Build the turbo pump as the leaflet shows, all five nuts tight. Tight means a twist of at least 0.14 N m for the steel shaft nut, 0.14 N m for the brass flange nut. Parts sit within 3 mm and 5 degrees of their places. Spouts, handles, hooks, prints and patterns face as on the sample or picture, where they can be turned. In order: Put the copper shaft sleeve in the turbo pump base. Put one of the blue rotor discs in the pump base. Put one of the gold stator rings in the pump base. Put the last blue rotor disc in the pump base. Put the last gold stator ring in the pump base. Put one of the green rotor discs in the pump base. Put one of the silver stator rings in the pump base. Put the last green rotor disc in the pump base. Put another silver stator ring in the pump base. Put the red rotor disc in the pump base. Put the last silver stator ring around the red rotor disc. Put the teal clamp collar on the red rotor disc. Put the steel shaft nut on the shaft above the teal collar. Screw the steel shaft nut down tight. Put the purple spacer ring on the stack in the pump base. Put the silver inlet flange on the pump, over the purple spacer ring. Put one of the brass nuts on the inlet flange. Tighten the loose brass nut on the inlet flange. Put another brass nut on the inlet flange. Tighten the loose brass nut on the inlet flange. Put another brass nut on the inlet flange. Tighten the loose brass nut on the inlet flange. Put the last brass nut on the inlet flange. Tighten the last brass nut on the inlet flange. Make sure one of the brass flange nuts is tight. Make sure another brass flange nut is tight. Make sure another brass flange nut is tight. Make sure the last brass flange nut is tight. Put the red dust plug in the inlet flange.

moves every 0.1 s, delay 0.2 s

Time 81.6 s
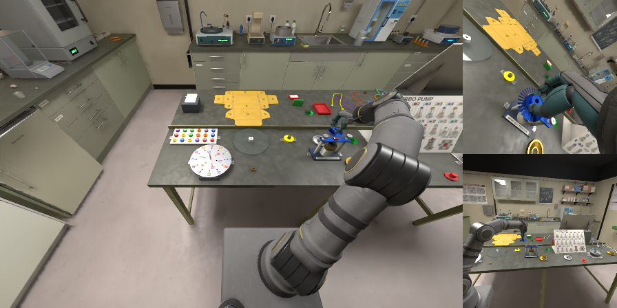C550 R613607379500600505500495600016t513525604i517553605m503554604e568555290 E500550

B500418500
B500417500
B500417500
B500417499
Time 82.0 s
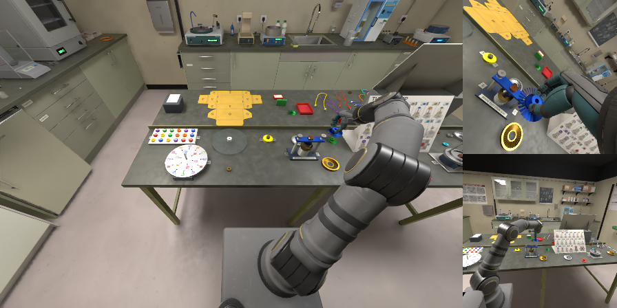C550 R613607379500600505500495600016t513525604i517553605m503554604e568555290 E500550

B500418499
B500418500
B500418500
B500418500
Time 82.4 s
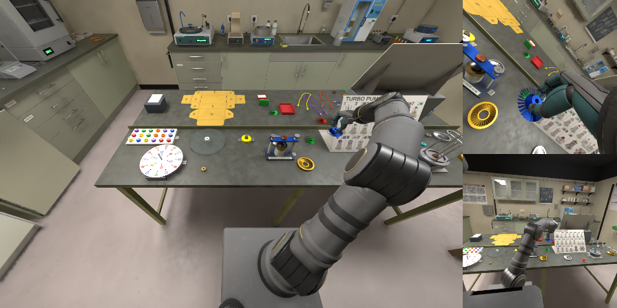C550 R613607379500600505500495600016t513525604i517553605m503554604e568555290 E500550

B500419500
B500421500
B500422500
B500423499
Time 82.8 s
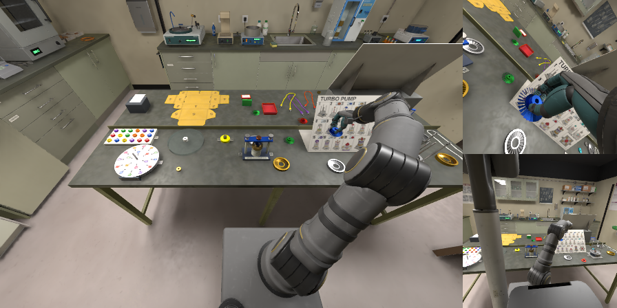C550 R613607379500600505500495600016t513525604i517553605m503554604e567555290 E500550

B500424499
B500427500
B500429500
B500431500
